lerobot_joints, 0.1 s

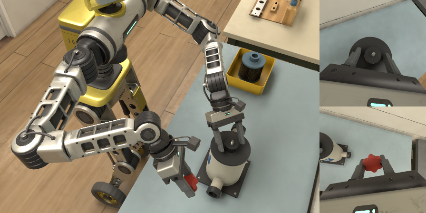R joints 95 86 -81 115 -108 73 -170, 470 -419 306, 60 -11 -79, 24 -92 31, 44. L joints 68 -3 -73 74 -136 61 28, 538 -177 187, 48 -49 -72, -72 -70 0, 66. Torso joints 448. Base. Camera 539 -800 1114, -23 57 -78, 93 38 0
{"right_j1.pos": 94.7, "right_j2.pos": 85.6, "right_j3.pos": -81.0, "right_j4.pos": 114.5, "right_j5.pos": -107.8, "right_j6.pos": 73.4, "right_j7.pos": -169.8, "right_grip.pos": 40, "left_j1.pos": 68.3, "left_j2.pos": -2.7, "left_j3.pos": -73.0, "left_j4.pos": 73.8, "left_j5.pos": -135.8, "left_j6.pos": 60.8, "left_j7.pos": 28.4, "left_grip.pos": 60, "t1.pos": 447.6, "forward.pos": 0.0, "left.pos": 0.0, "turn_left.pos": 0.0}

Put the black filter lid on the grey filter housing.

{"right_j1.pos": 94.7, "right_j2.pos": 85.1, "right_j3.pos": -80.9, "right_j4.pos": 114.5, "right_j5.pos": -107.8, "right_j6.pos": 73.9, "right_j7.pos": -169.3, "right_grip.pos": 31, "left_j1.pos": 70.8, "left_j2.pos": -2.6, "left_j3.pos": -71.3, "left_j4.pos": 75.2, "left_j5.pos": -134.2, "left_j6.pos": 64.0, "left_j7.pos": 29.3, "left_grip.pos": 60, "t1.pos": 447.7, "forward.pos": -0.2, "left.pos": 0.0, "turn_left.pos": 0.0}
